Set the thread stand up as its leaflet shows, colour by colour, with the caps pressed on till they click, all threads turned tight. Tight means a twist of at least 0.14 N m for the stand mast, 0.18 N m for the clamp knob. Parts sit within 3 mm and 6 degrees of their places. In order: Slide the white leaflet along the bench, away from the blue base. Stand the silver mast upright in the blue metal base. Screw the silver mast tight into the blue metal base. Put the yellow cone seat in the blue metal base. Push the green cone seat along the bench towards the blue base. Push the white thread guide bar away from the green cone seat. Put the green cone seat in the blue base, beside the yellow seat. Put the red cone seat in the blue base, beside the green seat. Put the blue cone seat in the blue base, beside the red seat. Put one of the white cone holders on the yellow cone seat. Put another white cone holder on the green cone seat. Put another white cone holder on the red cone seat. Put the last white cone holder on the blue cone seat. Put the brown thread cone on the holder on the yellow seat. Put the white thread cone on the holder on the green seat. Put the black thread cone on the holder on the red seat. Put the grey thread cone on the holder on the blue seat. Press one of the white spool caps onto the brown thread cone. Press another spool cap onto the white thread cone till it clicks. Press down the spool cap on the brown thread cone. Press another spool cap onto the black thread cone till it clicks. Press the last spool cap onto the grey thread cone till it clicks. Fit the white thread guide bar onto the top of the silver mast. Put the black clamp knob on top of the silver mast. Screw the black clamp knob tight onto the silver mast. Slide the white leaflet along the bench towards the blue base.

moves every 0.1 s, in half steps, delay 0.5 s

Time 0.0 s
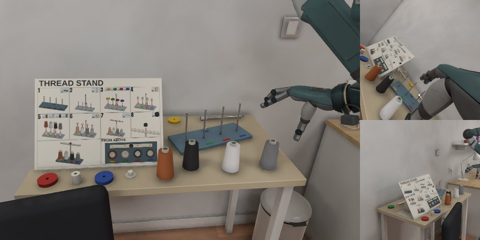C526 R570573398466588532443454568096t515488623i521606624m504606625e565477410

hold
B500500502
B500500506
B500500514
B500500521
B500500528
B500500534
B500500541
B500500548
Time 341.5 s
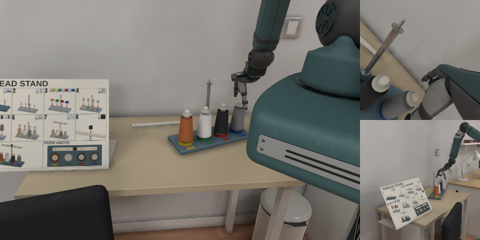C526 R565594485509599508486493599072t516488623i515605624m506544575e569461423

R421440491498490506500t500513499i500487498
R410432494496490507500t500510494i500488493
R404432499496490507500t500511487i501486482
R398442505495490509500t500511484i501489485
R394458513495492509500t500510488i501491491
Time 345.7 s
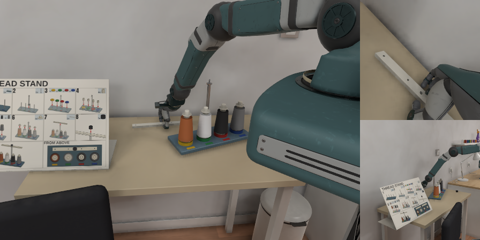C526 R487635503490599496466500594019t517523606i517571607m506544574e532517427

Ri500496500m500500497
Rt501504499i501495499m500500497
Rm500500497
Rt500502500i500497500m500500497
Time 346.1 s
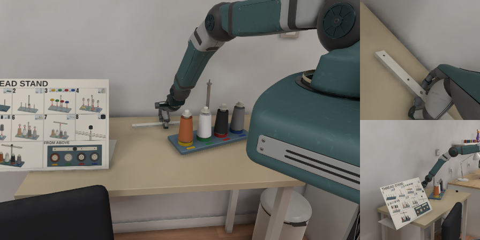C526 R487635503490599496466500594010t517529605i518566606m506544570e532517427

Ri500498500m500501498
hold
R500498500
R502482499m500500501
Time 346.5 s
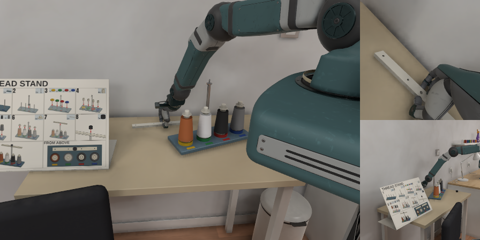C526 R487635503490599496466500594008t518531605i518564606m506544566e532517427

R505462497
R516434494500502500500
R530416490500504500500
R542406483500506500500t501503499i501497499
R550406479500506500500t501504499i501496499m500500499
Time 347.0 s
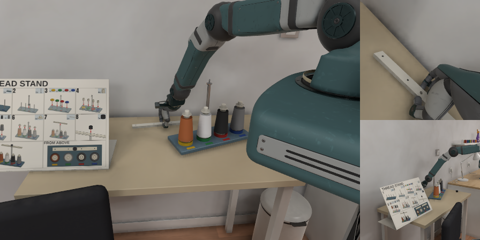C526 R487634503490599496466500594009t517531606i518564607m506545564e532515428

R556406479498508499500t501505498i501495498
R559406478498508499500t500506498m500500498
R557406477498508499500i501494498
R557406477498508499500t501507497i501493497
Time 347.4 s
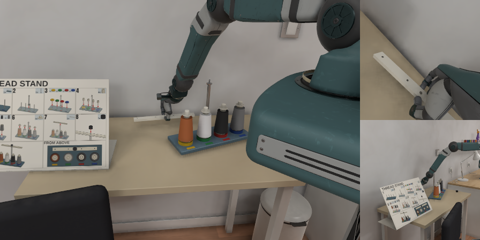C526 R491621502490599497468500595009t517531606i518564607m506545565e534497428

R557406477498508499500
R559406478498508499500
R559408478498508499500
R561410476500508500500
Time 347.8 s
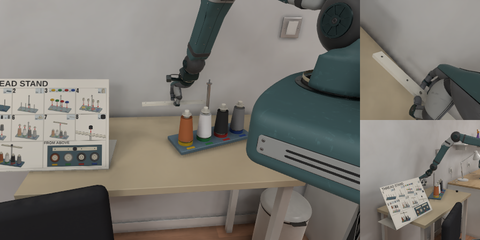C526 R502602497489599498473499596008t517531606i518564607m506545564e540475424

R566422474500510500500
R569440470498510499500
R562466474498510499500
R552490480498508499500
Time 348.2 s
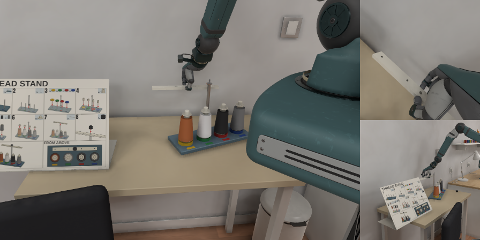C526 R514583492489599498479500598008t518531606i518564607m506544563e548457416

R535512487498506499500
R521524494t501506498i501494498
R507520498t500504499i500496499
Rt500503499i500497499
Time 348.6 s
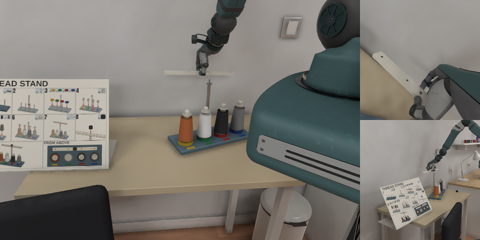C526 R527568486489599499486500599008t518531606i518564607m506544563e555445408

Rm500500501
hold
R502500501m500500502
hold
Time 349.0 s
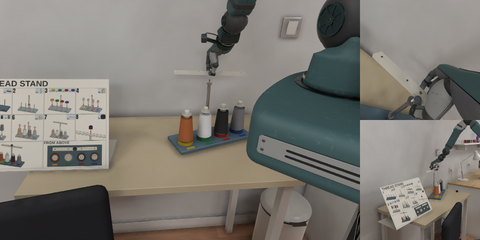C526 R533571484489599499490500599008t518531606i518564608m506544563e557446409

hold
hold
R501504498502500501500
R501508498503502503500
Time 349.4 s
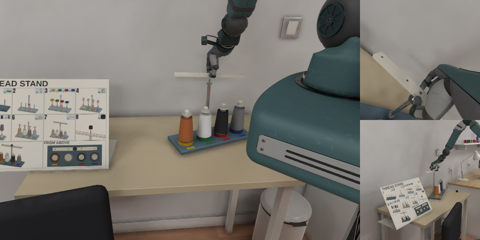C526 R533571484490599499489500599009t517531607i518564608m506544564e557446409

R501512498
R500512500
R500512500502500501500
R500510500
R500508500
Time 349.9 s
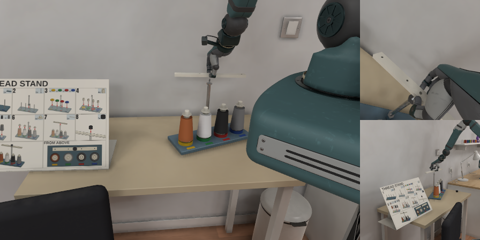C526 R533572484489599499490500599009t517531607i518564608m506545565e557446409

hold
hold
hold
R500504500
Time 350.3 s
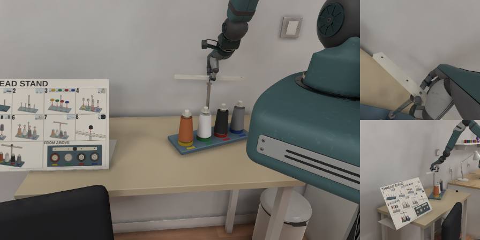C526 R533574484488599501491498600009t517531607i518564608m506545565e557448411

R500512500
R500516500
R500514500
R501508498
hold
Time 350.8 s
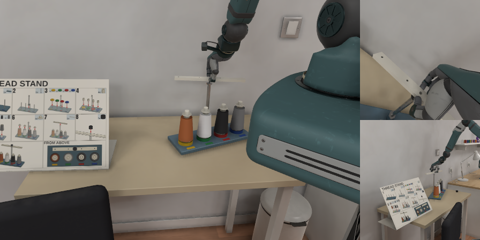C526 R533575484488599501491498600009t517531607i518564608m506545565e556448411

hold
hold
R500502500t500502499i500498499
Rt500500501i500499500
